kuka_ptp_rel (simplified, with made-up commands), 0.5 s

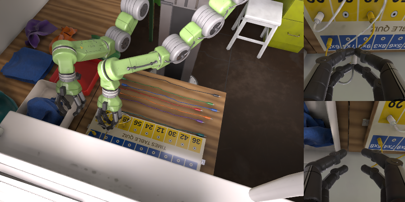R joints 17 16 30 80 148 122 29, 643 -323 162, 47 5 -88, -11 99 0, 26, tips 18 -21 147, 18 21 147, -18 21 146, -18 -21 147. L joints -39 42 11 56 128 105 91, 649 -155 140, 49 2 -87, 2 100 4, 0, tips 18 6 147, 18 -6 147, -18 -11 148, -18 7 147. Torso joints 664. Base. Camera 911 99 942, -46 -13 -88, -30 95 2

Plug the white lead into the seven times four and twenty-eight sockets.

R: GRIP(25.9)
L: PTP_REL {A1 -0.53, A2 2.99, A3 -4.69, A4 -4.81, A5 3.10, A6 -9.34, A7 8.27}
